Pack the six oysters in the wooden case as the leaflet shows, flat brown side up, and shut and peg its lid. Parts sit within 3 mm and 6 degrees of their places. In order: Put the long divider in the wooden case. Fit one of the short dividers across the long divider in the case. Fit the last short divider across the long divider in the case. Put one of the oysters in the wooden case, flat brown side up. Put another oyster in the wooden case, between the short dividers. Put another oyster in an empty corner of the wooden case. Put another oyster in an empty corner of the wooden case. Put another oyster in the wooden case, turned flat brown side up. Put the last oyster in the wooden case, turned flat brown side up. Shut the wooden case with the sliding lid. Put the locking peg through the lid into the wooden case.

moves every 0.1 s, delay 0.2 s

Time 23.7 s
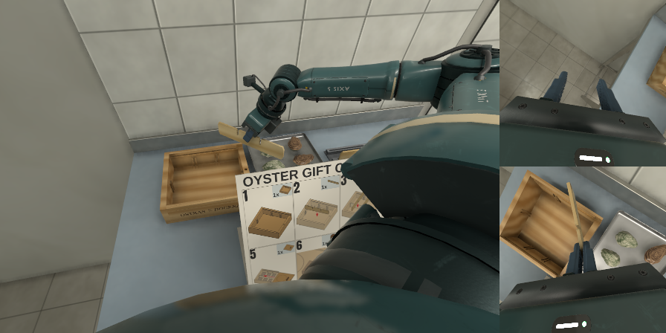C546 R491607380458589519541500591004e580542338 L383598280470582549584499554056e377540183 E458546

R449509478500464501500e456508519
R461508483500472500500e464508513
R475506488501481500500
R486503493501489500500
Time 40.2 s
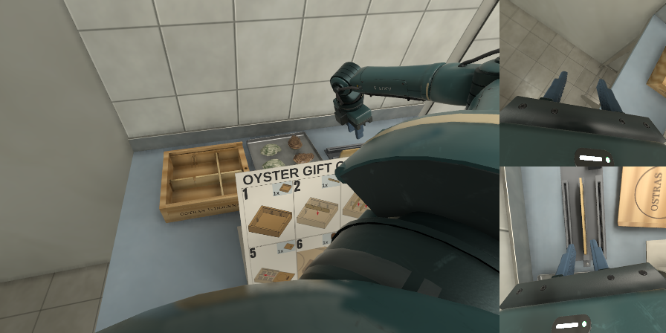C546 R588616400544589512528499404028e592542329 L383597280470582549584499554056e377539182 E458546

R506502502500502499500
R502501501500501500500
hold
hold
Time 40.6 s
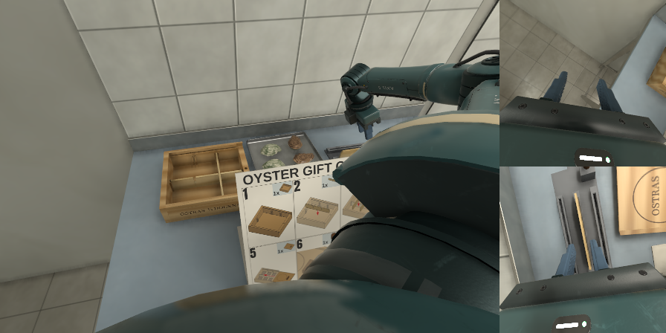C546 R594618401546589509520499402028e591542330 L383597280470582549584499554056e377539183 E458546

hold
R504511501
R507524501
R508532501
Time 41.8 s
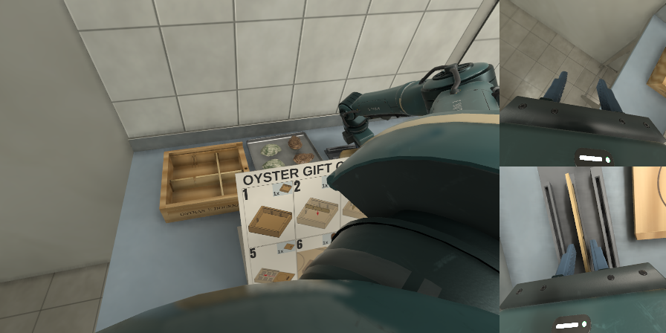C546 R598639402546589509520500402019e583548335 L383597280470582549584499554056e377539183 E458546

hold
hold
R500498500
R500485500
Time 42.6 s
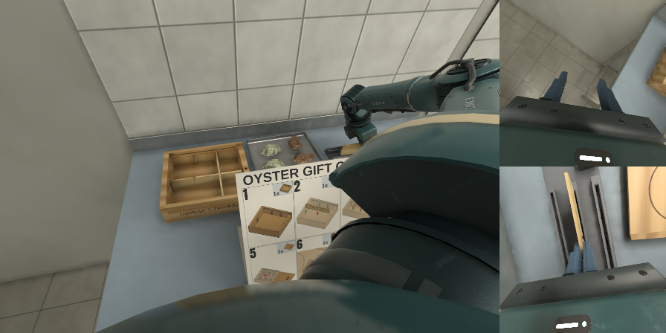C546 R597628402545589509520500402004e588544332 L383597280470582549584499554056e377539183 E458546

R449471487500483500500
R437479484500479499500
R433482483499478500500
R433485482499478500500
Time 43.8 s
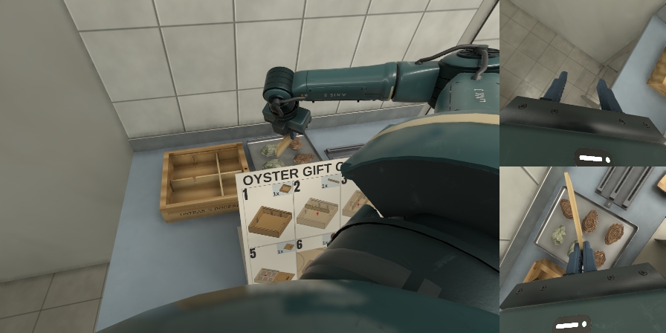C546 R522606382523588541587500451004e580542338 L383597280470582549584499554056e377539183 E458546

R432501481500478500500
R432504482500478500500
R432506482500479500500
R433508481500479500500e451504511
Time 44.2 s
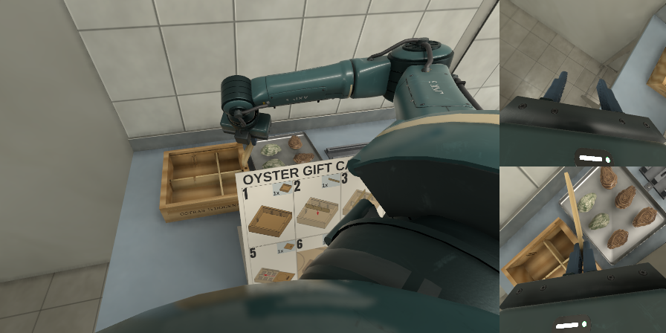C546 R494606374509588546598500481004e563543346 L383597280470582549584499554056e377539183 E458546

R434509481500479501500e453502508
R443508484500481501500
R455508487500485500500
R470505491500490500500
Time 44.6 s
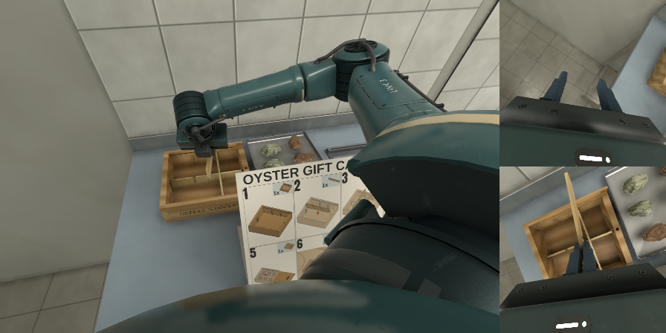C546 R467608367496588547599500510004e543544350 L383596280470582548584499554056e377538182 E458546

R484503495500495501500
R493501498500498501500
R497501499500499500500
hold
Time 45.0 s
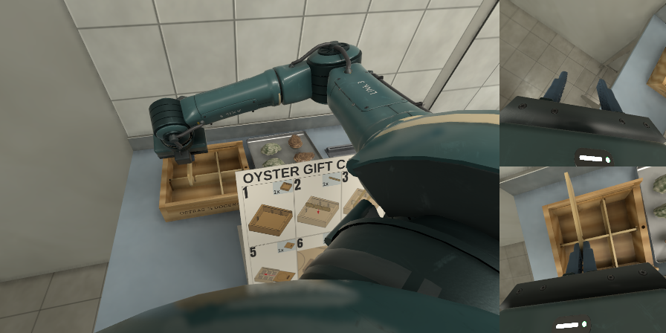C546 R458610364491588546598500520004e536545350 L383596280470582549584499554056e377538182 E458546

hold
hold
R500508500502500501500
R500517500504500501500
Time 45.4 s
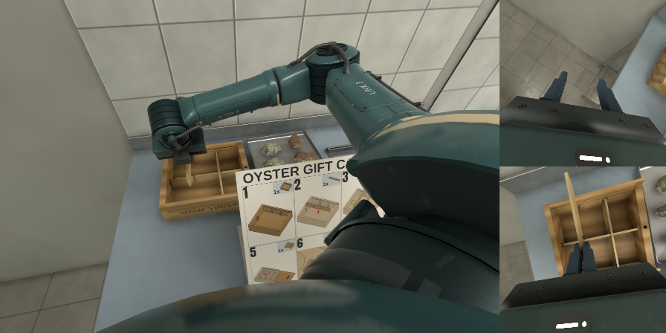C546 R458610364491588546598500520004e536545350 L383596280470582549584499554056e377538182 E458546

R500525499504499501500
R500527500504499501500
R500524499
R500518498
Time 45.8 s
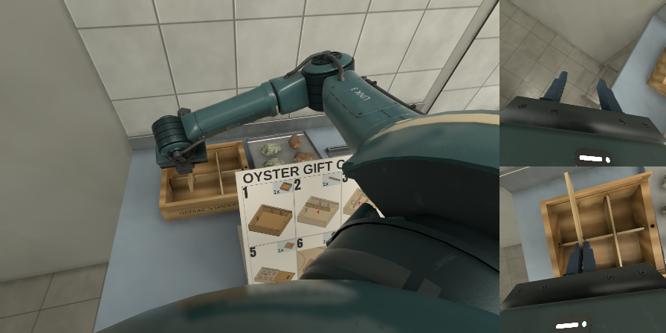C546 R458619364489585551598500521004e535550349 L383596280470582549584499554056e377538182 E458546

R500509498497500499500
R501504499495500499500
R500505499495500499500
R500509500
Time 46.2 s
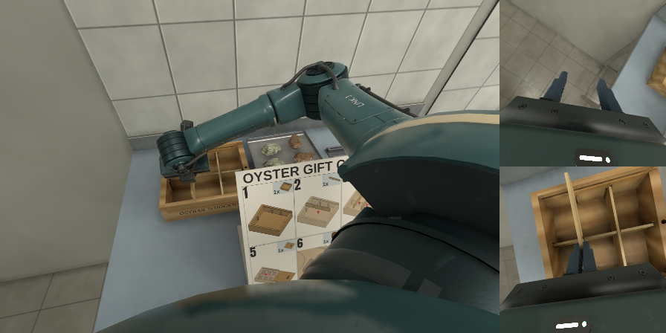C546 R458624363490587548598500521004e534553349 L383596280470582549584499554056e377538182 E458546

R500514500499500500500
R500518500499500500500
R500518500
R500518500e494506498
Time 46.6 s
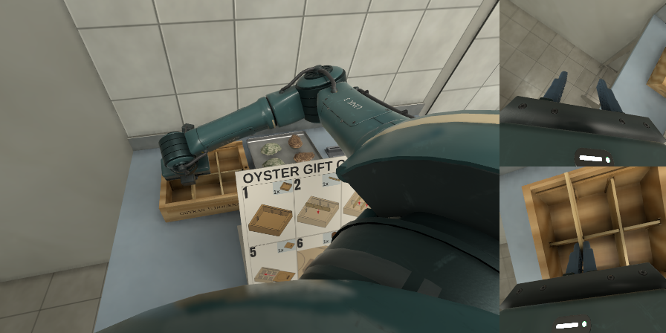C546 R458629363491588546598500520004e533555348 L383596280470582549584499554056e377538182 E458546

R500516499
R500512500
R500509500
R500505500
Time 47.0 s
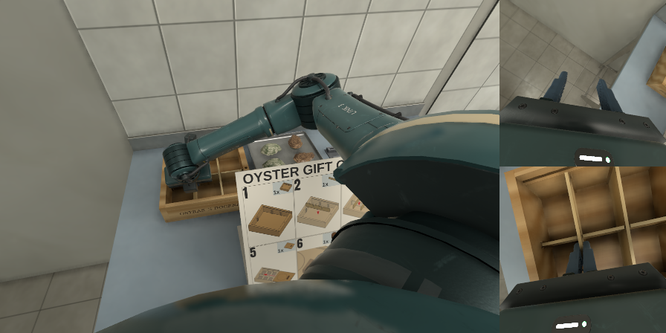C546 R458636363490588546598500521004e532558347 L383596280470582549584499554056e377539182 E458546

R500502500
R500501500
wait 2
R500500500500500500516
hold
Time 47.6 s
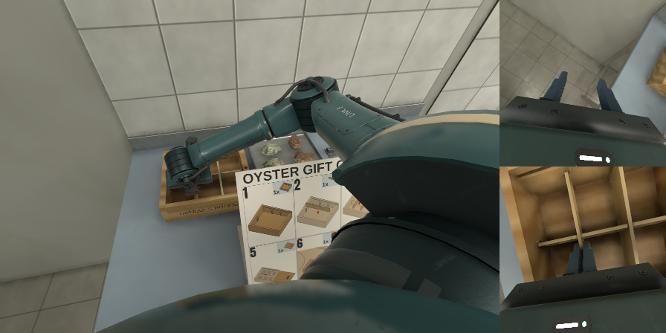C546 R458638363490589545598500521004e531559347 L383596280470582549584499554056e377539182 E458546

hold
R500500500
R500497500
R500490500
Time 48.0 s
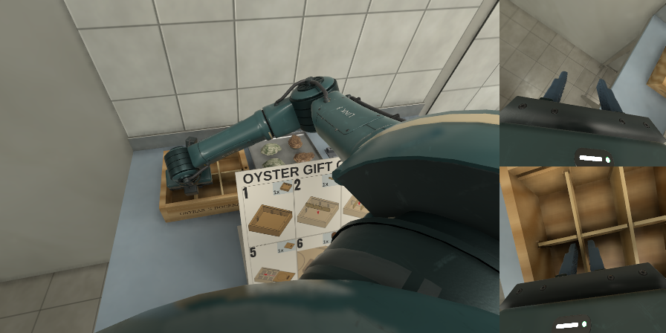C546 R458638363490589545598500521020e532559347 L383596280470582549584499554056e377539182 E458546

R500477500
R500463500
R508457501500506500500
R523460502499516501500e515481504
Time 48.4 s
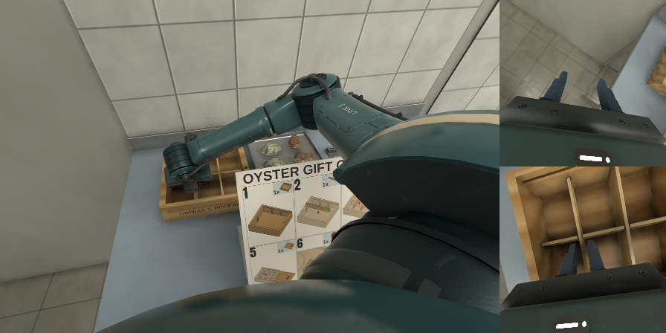C546 R458631363490588546598500521020e534555348 L383596280470582549584499554056e377539182 E458546

R538470504498526501500e522485503
R550482505497534502500e528490501
R555492505497538502500
R558498505497540502500
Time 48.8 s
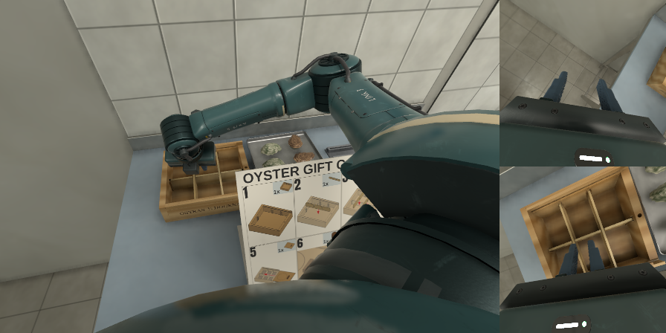C546 R467617364499589546600501500020e540549349 L383596280470582549584499554056e377538182 E458546

R557503504496541501536
R557508503496541501500
R556513503497540502500
R555518503497539502500
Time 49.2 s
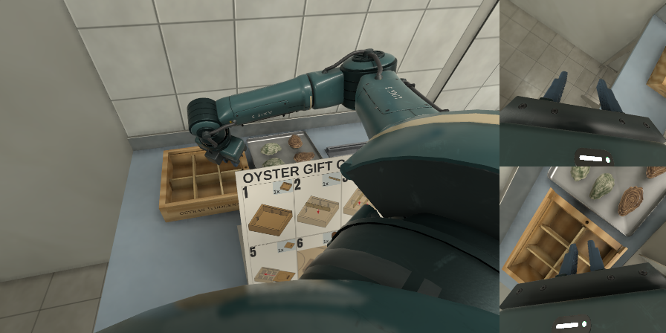C546 R493615366522592533580503440027e556548347 L383596280470582549584499554056e377538182 E458546

R549519502497536501500
R538517501498528501500
R525513501499518501500
R515508501499511500500
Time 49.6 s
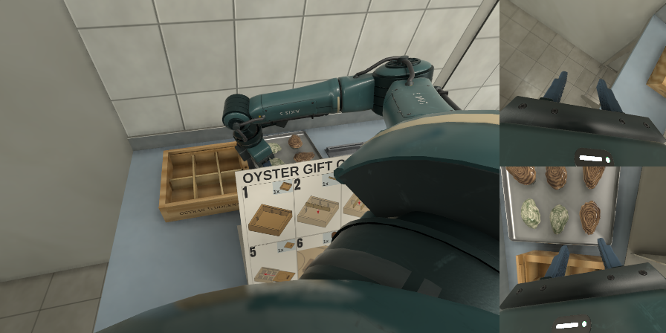C546 R514623367533594514537501407056e568550343 L383596280470582549584499554056e377538182 E458546

R507504501499506500500
R503502500
hold
hold
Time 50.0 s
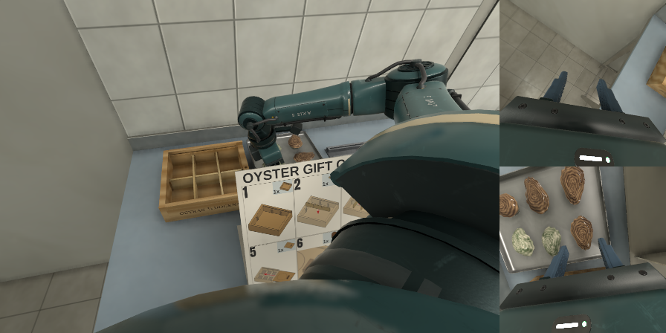C546 R520626368534594507523500403056e570550342 L383596280470582549584499554056e377538182 E458546

hold
hold
R498512500501497500500
R496524499501495500500e493506502
R498532499500496500500e490507503
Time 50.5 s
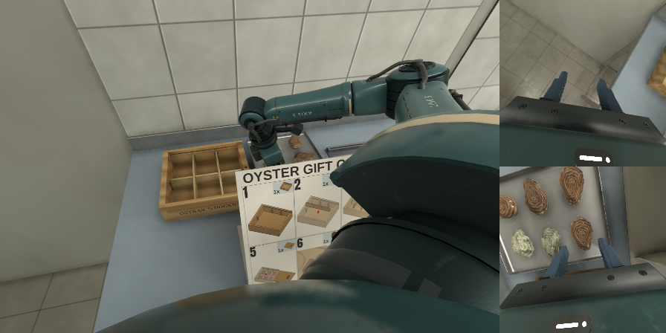C546 R521626368533594508523500403056e570550342 L383596280470582549584499554056e377538182 E458546

R501531500
R502524500
R502514500500500500460
R500505500500500500460
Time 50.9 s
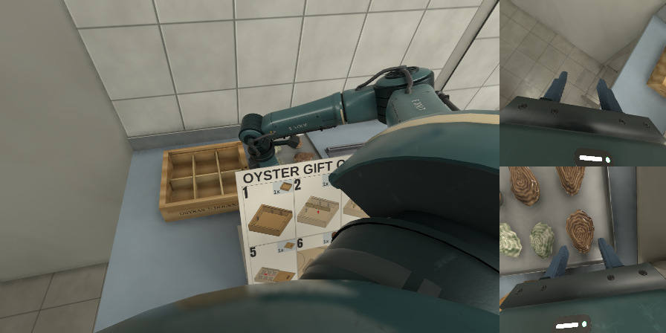C546 R520639367533594509528500404056e567554343 L383596280470582549584499554056e377538182 E458546

R500501500500500500460
R500500500500500500460
R500500500500500500490
R500500500500500500490
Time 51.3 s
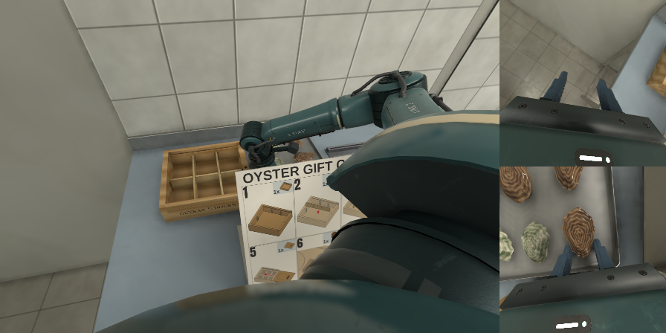C546 R520641367533594509528500404037e566554343 L383596280470582549584499554056e377538182 E458546

R500498500500500501490
R500490500
R498479500500499500500
R491467501500496499500
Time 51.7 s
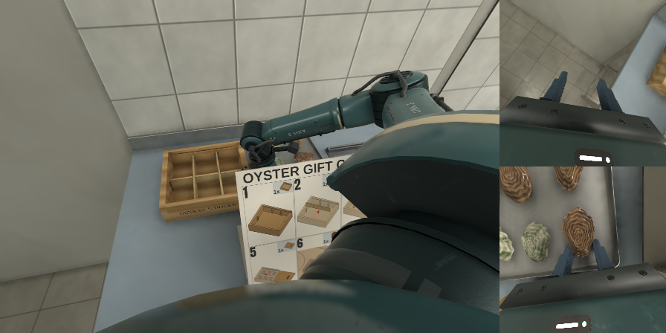C546 R520640367532594509528500404037e567554343 L383596280470582549584499554056e377538182 E458546

R482459502500490500500
R462456505500478500500
R444460506500467500500
R434468506500462499500
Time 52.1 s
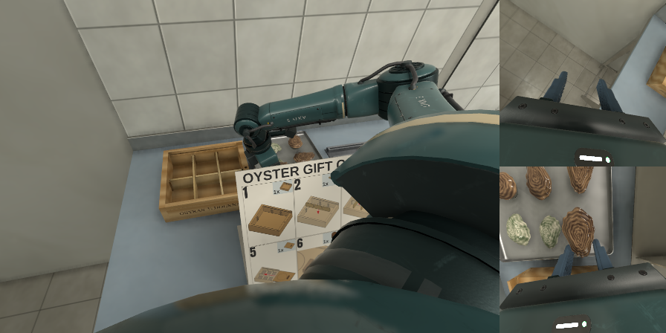C546 R512624368530594515543500410037e565550344 L383596280470582549584499554056e377538182 E458546

R432476507500461500500e455493511
R430484507500460500500
R430492506500459501500
R430501505500459501500
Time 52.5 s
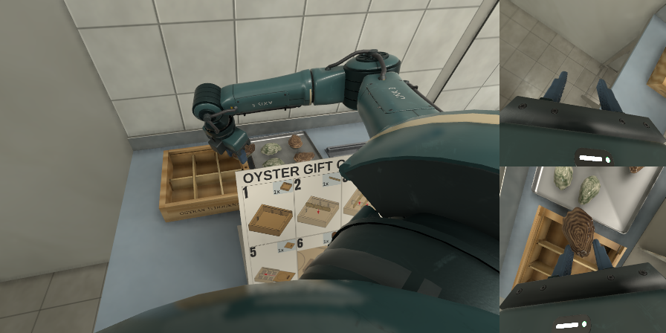C546 R484613371518594529585500447037e548547349 L383596280470582549584499554056e377538182 E458546

R433507505500461501500
R439513504500465500500
R449515503501471500500
R467513502501481501500
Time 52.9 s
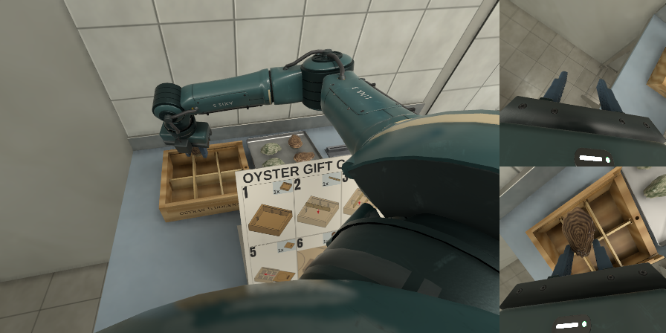C546 R456615373500594534600500500037e530549349 L383596280470582549584499554056e377538182 E458546

R481509501500489501500
R492505501500495501500
R497502500500498500500
R499501500
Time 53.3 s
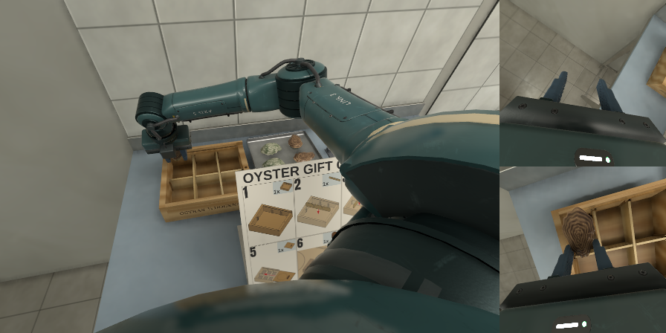C546 R446619373493594534598500520037e523551347 L383596280470582549584499554056e377538182 E458546

hold
hold
hold
R501507500
R502515500500499500500
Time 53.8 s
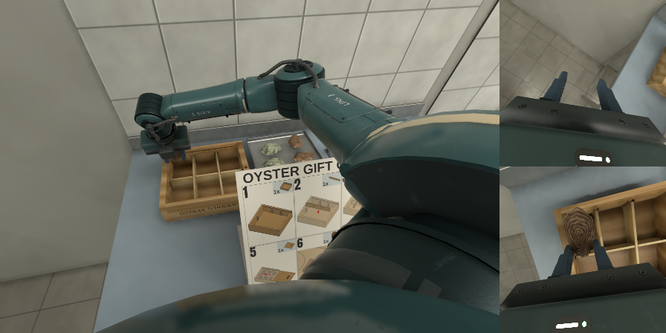C546 R445619373493594533598500521037e522551347 L383596280470582549584499554056e377538182 E458546

R503525500
R503530500500499500500e499511497
R502530500e496510497
R500525500
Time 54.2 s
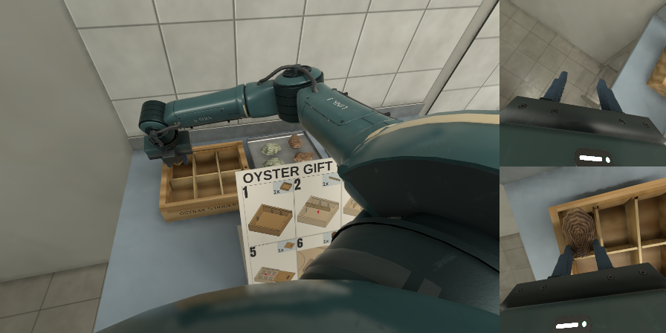C546 R446627373493594533598500521037e522555346 L383596280470582549584499554056e377538182 E458546

R500519500
R500512500
R500506500
hold
